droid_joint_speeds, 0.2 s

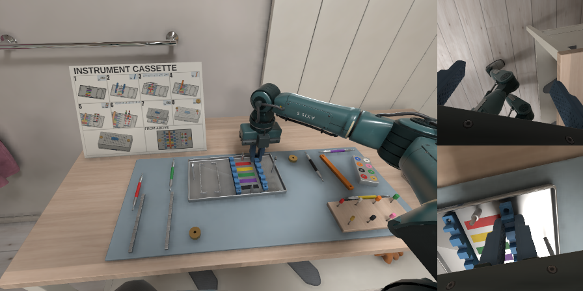R joints 67 51 -71 87 -104 90 48, 507 -307 859, 0 0 -100, -25 -97 0, 13. L joints 114 101 -102 127 -87 102 -101, 287 423 982, 0 1 -100, 79 -62 0, 110. Torso joints 372. Base. Camera 109 -30 1309, 71 -27 -65, -35 -94 0

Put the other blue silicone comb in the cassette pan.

[-0.06, -0.02, -0.02, -0.04, -0.04, -0.08, -0.01, 1.00, 0.00, 0.00, 0.00, 0.00, 0.00, 0.00, 0.00, 0.00, 0.000, 0.000, 0.000, 0.00]
